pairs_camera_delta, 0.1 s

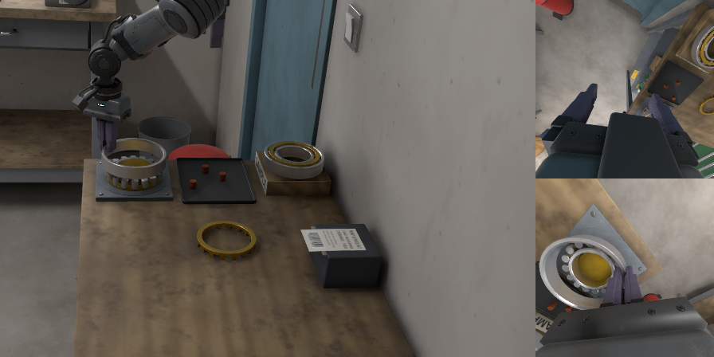R -367 -78 1725, -8 88 47, -94 -22 25, 8. L -150 -357 1880, -10 87 48, 43 47 -77, 94. Base. Camera 1726, 10 -87 -48

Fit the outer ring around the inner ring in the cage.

R: position x=+0 y=+2 z=+0 rotation rx=-0.3 ry=+0.4 rz=-0.6 grip=-8 | L: position x=+0 y=+0 z=+0 | base forward=+0 left=+0 turn_left=+0.0
